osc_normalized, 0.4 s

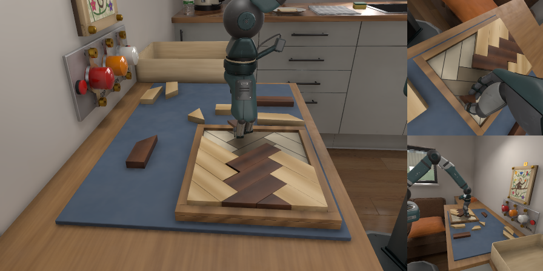R 518 -157 58, -10 -59 -80, 20 77 -60, 18, tips 16 30 125, 24 62 125, 6 62 125. Base. Camera 773 446 382, -24 -85 -48, -96 28 -2

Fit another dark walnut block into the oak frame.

[-0.001, 0.000, -0.070, 0.000, 0.000, 0.000, 0.94, 0.000, 0.000, 0.000, 0.000, 0.000, 0.000, 0.000, 0.000, 0.000, 0.000, 0.000, 0.000]
